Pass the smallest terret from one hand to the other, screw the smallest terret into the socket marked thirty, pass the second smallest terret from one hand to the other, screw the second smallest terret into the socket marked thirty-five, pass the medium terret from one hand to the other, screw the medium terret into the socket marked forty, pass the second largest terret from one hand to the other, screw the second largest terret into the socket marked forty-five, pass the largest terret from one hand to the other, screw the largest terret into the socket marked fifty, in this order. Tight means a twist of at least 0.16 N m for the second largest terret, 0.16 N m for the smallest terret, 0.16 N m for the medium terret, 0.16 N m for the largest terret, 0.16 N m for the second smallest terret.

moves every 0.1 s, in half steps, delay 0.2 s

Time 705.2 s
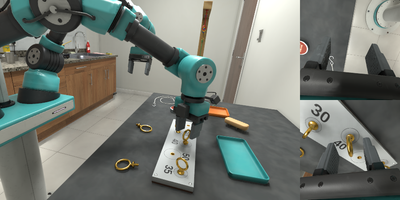C519 R536567366500600500571500429047 L490536436490592463404500527068

R500500500501396498500
R500500500500396500500
R500500500500396500500
R502500501501398498500
R500500500501396498500
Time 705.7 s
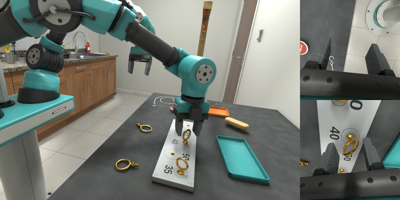C519 R536567366499600500598501522047 L490536436490592463404500527068

R500500500500394500500
R500500500502396501500
R500500500502394501500
R501500498501408498460
R500502500501446498460
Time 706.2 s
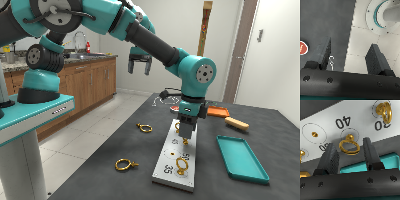C519 R536567366499600500535500594047 L490536436490592463404500527068

R500502500500478500460
R500500500500494500464
hold
hold
hold
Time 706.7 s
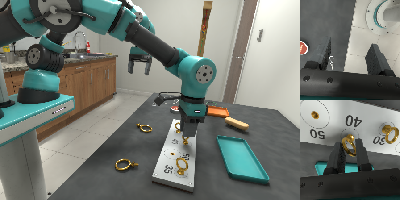C519 R536567366500600500489500599019 L490536436490592463404500527068

hold
hold
R500500500500544500500
R500500500499590502500
R500500500499602502500
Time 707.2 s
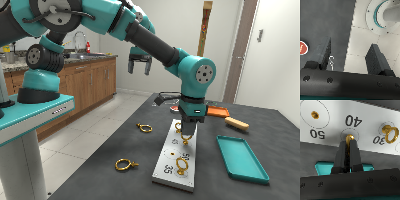C519 R536567366500600500494500600005 L490536436490592463404500527068

R500500500499602502500
R500500500499604502500
R500500500499606502500
R500500500499606502500
R500500500499606502500
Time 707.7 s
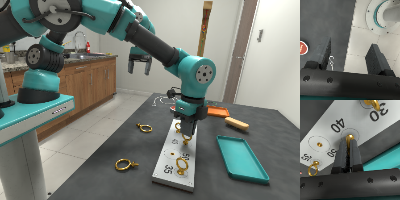C519 R536567366500600500579500561005 L490536436490592463404500527068

R500500500499606502500
R500500500500602500500
R500500500500604500500
R500500500499606502500
R500500500499604502500
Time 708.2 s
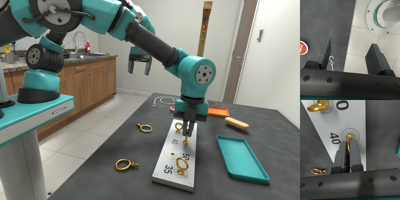C519 R536567366500600500594500466005 L490536436490592463404500527068

R500500500499606502500
R500500500499604502500
R500500500499606502500
R500500500499604502500
R500500500499604502500
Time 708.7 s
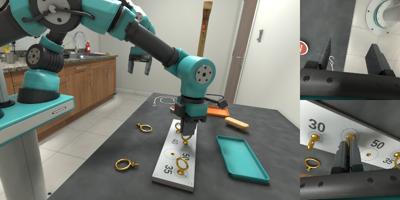C519 R536567366501600500523500403005 L490536436490592463404500527068

R500500500499606502500
R500500500501604503500
R500500500501604503500
R500500500501604503500
R500498500501606503500
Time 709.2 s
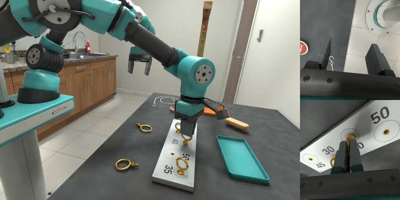C519 R536568366501600500430500428005 L490536436490592463404500527068

R500498500501604503500
R500498500501604503500
R500498500502604501500
R500498500500604500500
R500498500500604500500
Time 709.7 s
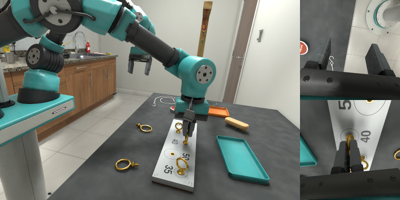C519 R536568366500600500402500520005 L490536436490592463404500527068

R500498500500602500523
R500498500500578500500
R500498500500542500500
R500500500500514500500
hold
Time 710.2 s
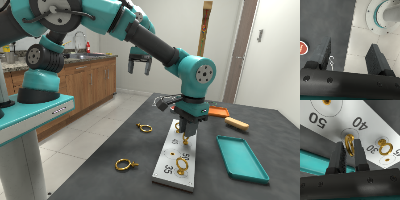C519 R536567366500600500451500587022 L490536436490592463404500527068

R500502500
hold
R500500500500498500519
R500500500500472500500
R500500500500430500500
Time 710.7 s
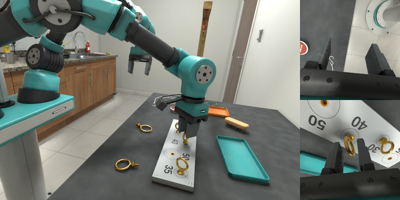C519 R536567366500600500453500588028 L490536436490592463404500527068

R500500500500402500500
R500500500500396500500
R500500500500394500500
R500500500502394501500
R500500500502396501500
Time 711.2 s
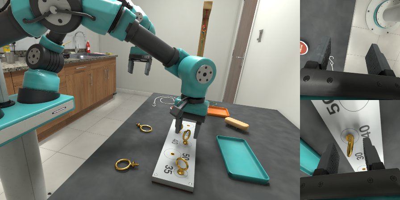C519 R536567366500600500405500533047 L490536436490592463404500527068

R500500500501396498500
R500500500501396498500
R500500500500396500500
R500500500500396500500
R500500500502398501500
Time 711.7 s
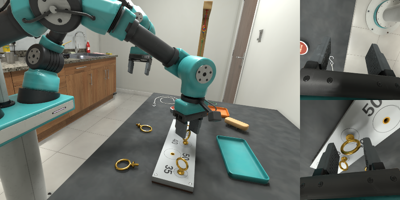C519 R536567366500600500422500438047 L490536436490592463404500527068

R500500500502396501500
R500500500501394498500
R500500500501398498500
R500500500500396500500
R500500500500394500500
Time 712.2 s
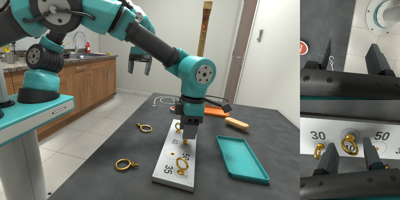C519 R536567366500600500509500400047 L490536436490592463404500527068

R500500500500396500500
R500500500500396500500
R500500500501394498500
R500500500503396499500
R500500500500398500500
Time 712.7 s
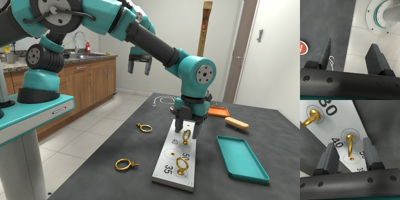C519 R536567366500600500589500454047 L490536436490592463404500527068

R500500500500396500500
R500500500500396500500
R500500500500396500500
R500500500503396499500
R500500500503396499500
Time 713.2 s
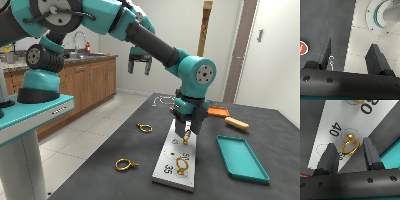C519 R536567366500600500587501549047 L490536436490592463404500527068

R501500498500398500500
R500500500500396500500
R500500500501410498460
R500500500501442498460
R500502500500476500460
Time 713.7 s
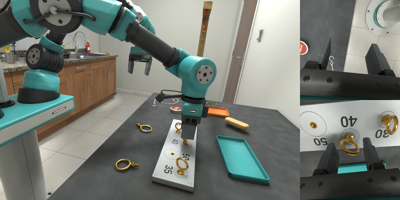C519 R536567366499600500508500600047 L490536436490592463404500527068

R500502500500494500463
hold
hold
hold
hold
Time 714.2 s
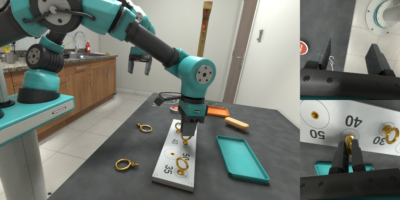C519 R536568366500600500489500599006 L490536436490592463404500527068

hold
R500500500500544500500
R500500500499590502500
R500500500499602502500
R500500500499604502500
R500500500499606502500
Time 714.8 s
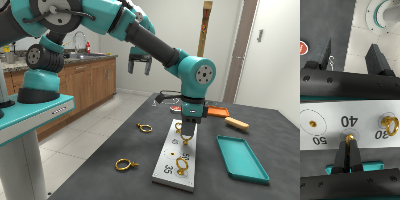C519 R536568366500600500523500597005 L490536436490592463404500527068

R500500500499604502500
R500500500499604502500
R500500500499604502500
R500500500500606500500
R500500500500606500500
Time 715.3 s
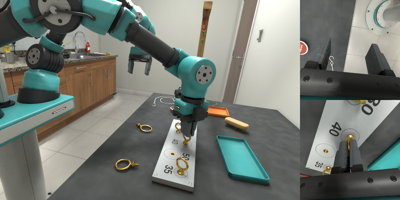C519 R536568366500600500594500535005 L490536436490592463404500527068

R500500500499604502500
R500500500499606502500
R500500500499604502500
R500500500499604502500
R500500500499604502500
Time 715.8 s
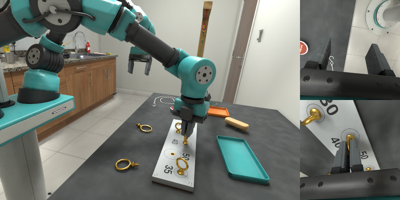C519 R536568366500600500580500439005 L490536436490592463404500527068

R500500500499606502500
R500500500499604502500
R500500500499604502500
R500500500499604502500
R500500500499604502500
